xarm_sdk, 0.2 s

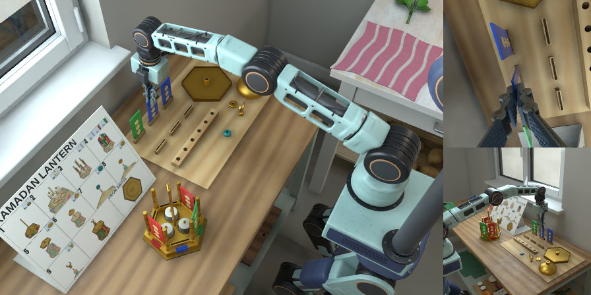R 756 -2 126, 10 1 -100, -100 0 -10, 3. Base. Camera 70 757 1242, 29 -51 -81, -87 -50 1
arm.set_servo_cartesian([755.7, -2.1, 125.5, -174.3, 0.3, -89.8])
arm.set_gripper_position(19)
base.move(0.0, 0.0, 0.0)

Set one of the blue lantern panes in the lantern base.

arm.set_servo_cartesian([760.2, -1.8, 137.6, -173.0, 0.4, -90.3])
arm.set_gripper_position(1)
